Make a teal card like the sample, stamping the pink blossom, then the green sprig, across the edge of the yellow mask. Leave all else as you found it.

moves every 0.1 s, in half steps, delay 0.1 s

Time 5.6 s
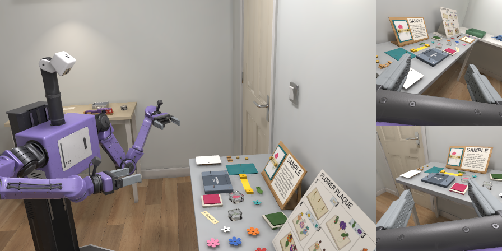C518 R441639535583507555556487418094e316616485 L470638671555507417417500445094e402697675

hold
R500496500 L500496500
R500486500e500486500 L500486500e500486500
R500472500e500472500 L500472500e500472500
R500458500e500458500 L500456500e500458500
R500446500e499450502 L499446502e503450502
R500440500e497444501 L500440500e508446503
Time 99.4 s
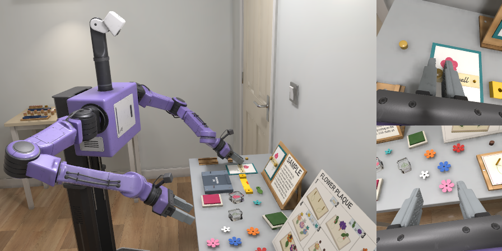C518 R493657490582557505507500400060e370594477 L558679635577564503504500400015e478623705

hold
hold
hold
L500500500500500500513
hold
hold
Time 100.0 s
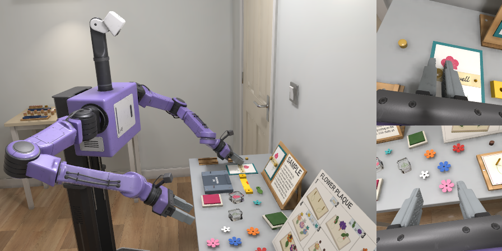C518 R493657490582557505507500400060e370594477 L558680635577564503504500400028e478623705

hold
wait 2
L492486502500500500504
L486472503
L484458516
L492454533
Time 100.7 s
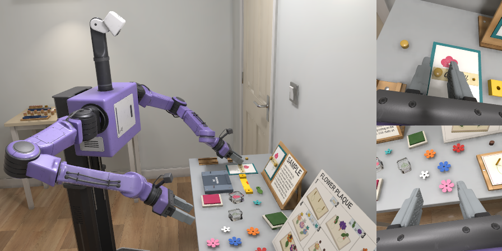C518 R493657489582557505507500400060e370594477 L556676636577564503504500400032e477621707

L507458561
L525464580
L533476586
L531486578
L521492551
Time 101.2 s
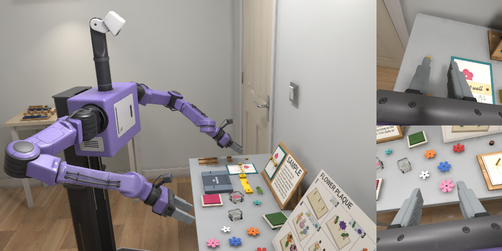C518 R493657490582557505507500400060e370594477 L560669651577564503504500400032e472614716

L510496524
hold
hold
L510514500e502514494
L520530499
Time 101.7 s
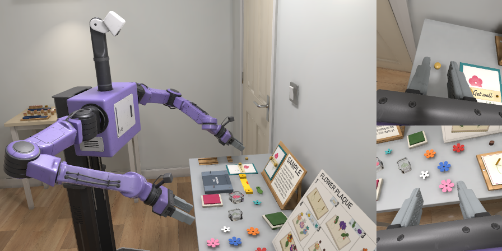C518 R493657489582557505507500400060e370594477 L562669654577564503504500400032e471613717

L527544499
L531548497
L529546501
L524542500
L517532500
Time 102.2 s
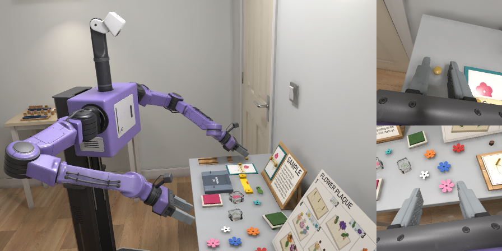C518 R493657489582557505507500400060e370594477 L568679654577564503504500400032e474618713

L512522501
L507512500
hold
hold
hold
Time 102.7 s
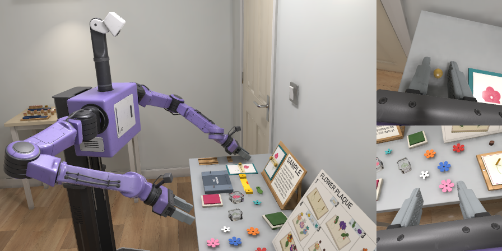C518 R493657490582557505507500400060e370594477 L570682654577564503504500400032e474620711

L500500500499500502468
hold
hold
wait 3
L498488499
L497476493
